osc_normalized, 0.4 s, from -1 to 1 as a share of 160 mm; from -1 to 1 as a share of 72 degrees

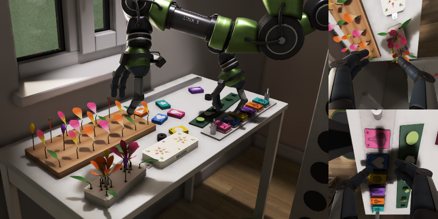R 273 -38 62, 2 1 -100, 99 14 2, 47, tips 0 -33 146, 12 32 147, -12 32 147. L 317 422 221, 24 14 -96, -92 35 -18, 64, tips 0 41 146, 12 -40 147, -12 -40 147. Base. Camera -318 1021 608, 58 -69 -43, -76 -65 4

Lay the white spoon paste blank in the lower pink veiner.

[0.304, 0.006, 0.000, -0.012, -0.014, 0.475, 0.25, 0.000, 0.000, 0.000, 0.000, 0.000, 0.000, 0.000, 0.000, 0.000, 0.000, 0.000, 0.000, 0.000, 0.000, 0.000, -0.02, 0.000, 0.000, 0.000, 0.000, 0.000, 0.000, 0.000, 0.000, 0.000, 0.000, 0.000, 0.000]
